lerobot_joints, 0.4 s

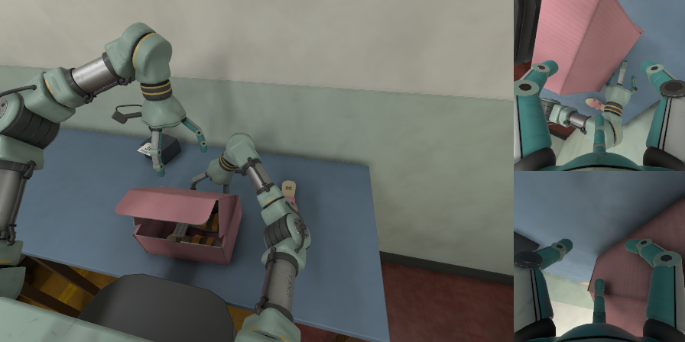R joints 67 5 -47 67 112 -111 -97, 575 77 78, -7 56 -83, -100 -8 3, 86, tips 0 -52 146, 44 25 146, -44 25 146. L joints 117 18 -87 77 -115 141 74, 479 82 324, -12 0 -99, 44 90 -6, 129, tips 0 72 147, 63 -36 146, -63 -36 147. Torso joints 261. Base. Camera 81 -241 721, 68 19 -71, 23 -97 -4
{"right_j1.pos": 66.9, "right_j2.pos": 4.5, "right_j3.pos": -47.1, "right_j4.pos": 67.4, "right_j5.pos": 111.9, "right_j6.pos": -111.1, "right_j7.pos": -97.1, "right_grip.pos": 61, "right_thumb_x.pos": 0.0, "right_thumb_y.pos": -51.7, "right_thumb_z.pos": 146.3, "right_index_x.pos": 44.1, "right_index_y.pos": 25.2, "right_index_z.pos": 146.3, "right_middle_x.pos": -44.0, "right_middle_y.pos": 25.3, "right_middle_z.pos": 146.3, "left_j1.pos": 117.4, "left_j2.pos": 18.3, "left_j3.pos": -87.1, "left_j4.pos": 76.9, "left_j5.pos": -114.8, "left_j6.pos": 141.0, "left_j7.pos": 73.6, "left_grip.pos": 91, "left_thumb_x.pos": 0.0, "left_thumb_y.pos": 72.3, "left_thumb_z.pos": 147.0, "left_index_x.pos": 62.7, "left_index_y.pos": -36.2, "left_index_z.pos": 146.5, "left_middle_x.pos": -62.8, "left_middle_y.pos": -35.8, "left_middle_z.pos": 146.8, "t1.pos": 260.8, "forward.pos": 0.0, "left.pos": 0.0, "turn_left.pos": 0.0}

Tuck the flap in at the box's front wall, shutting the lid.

{"right_j1.pos": 66.9, "right_j2.pos": 4.5, "right_j3.pos": -47.1, "right_j4.pos": 67.3, "right_j5.pos": 111.9, "right_j6.pos": -111.1, "right_j7.pos": -97.1, "right_grip.pos": 61, "right_thumb_x.pos": 0.0, "right_thumb_y.pos": -51.8, "right_thumb_z.pos": 146.3, "right_index_x.pos": 44.4, "right_index_y.pos": 25.3, "right_index_z.pos": 146.4, "right_middle_x.pos": -44.3, "right_middle_y.pos": 25.4, "right_middle_z.pos": 146.3, "left_j1.pos": 108.5, "left_j2.pos": 22.8, "left_j3.pos": -78.8, "left_j4.pos": 95.8, "left_j5.pos": -115.1, "left_j6.pos": 136.7, "left_j7.pos": 91.0, "left_grip.pos": 90, "left_thumb_x.pos": 0.0, "left_thumb_y.pos": 72.8, "left_thumb_z.pos": 147.1, "left_index_x.pos": 61.9, "left_index_y.pos": -35.7, "left_index_z.pos": 146.0, "left_middle_x.pos": -62.7, "left_middle_y.pos": -35.7, "left_middle_z.pos": 146.9, "t1.pos": 260.8, "forward.pos": 0.0, "left.pos": 0.1, "turn_left.pos": 0.0}
